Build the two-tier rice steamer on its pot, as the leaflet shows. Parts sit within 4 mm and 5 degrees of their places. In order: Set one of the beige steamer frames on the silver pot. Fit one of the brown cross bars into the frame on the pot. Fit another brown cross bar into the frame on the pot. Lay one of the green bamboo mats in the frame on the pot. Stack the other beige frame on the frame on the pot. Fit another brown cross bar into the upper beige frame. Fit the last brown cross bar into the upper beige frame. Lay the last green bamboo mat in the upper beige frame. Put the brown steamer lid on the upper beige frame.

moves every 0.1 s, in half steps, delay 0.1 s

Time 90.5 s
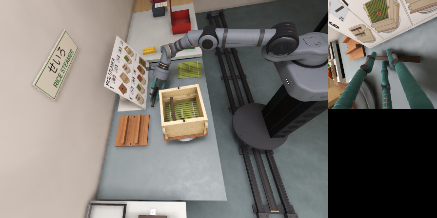C558 R452701387456574449458533584039e536623408

hold
R499504499500500500482
R499506499
hold
R497506500
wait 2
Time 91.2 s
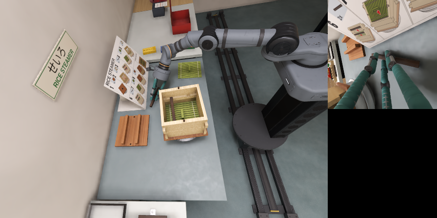C558 R452702386456574449458534584023e536623408

hold
hold
R500502500500500500490
R500502500500500500490
R500502500500500500490
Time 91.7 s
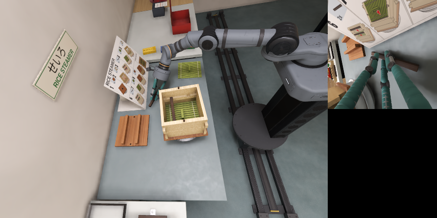C558 R452702386456573449458534584022e536624408

hold
hold
hold
R500502500500502500490
R499500501500502500491
